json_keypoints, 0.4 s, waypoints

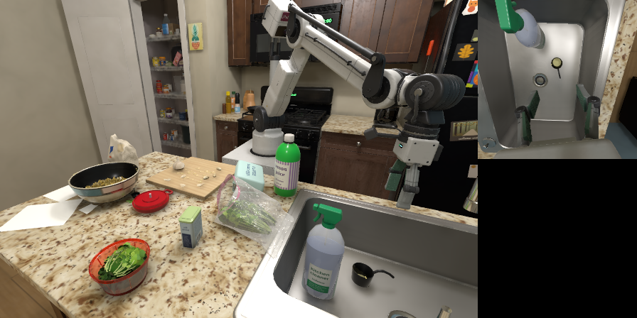R 556 -491 1050, -5 -1 -100, -19 98 0, 76. Base. Camera 431 -1103 1344, -43 82 -37, 89 46 -1
{"arm": {"points": [562.0, -489.4, 1169.9, 565.6, -537.8, 1050.1, 547.3, -443.6, 1049.9]}, "base": [0.0, 0.0, 0.000]}

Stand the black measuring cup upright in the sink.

{"done": true}
